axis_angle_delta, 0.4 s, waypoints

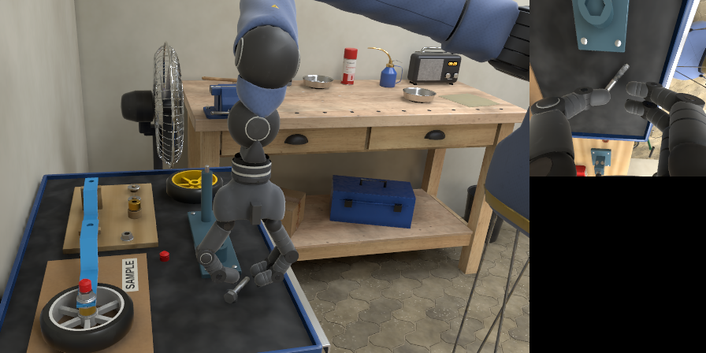R 714 -27 32, 2 7 -100, -100 5 -2, 22, tips 0 -23 159, 15 21 161, -15 22 161. Camera 910 666 531, -27 -87 -40, -96 28 5

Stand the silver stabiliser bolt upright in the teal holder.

position: -0.7 -1.1 0.0; rotation: 0.07 0.03 -1.00 28.1; gripper: 2.2; thumb: 0.0 0.0 0.0; index: 0.0 0.0 0.0; middle: 0.0 0.0 0.0
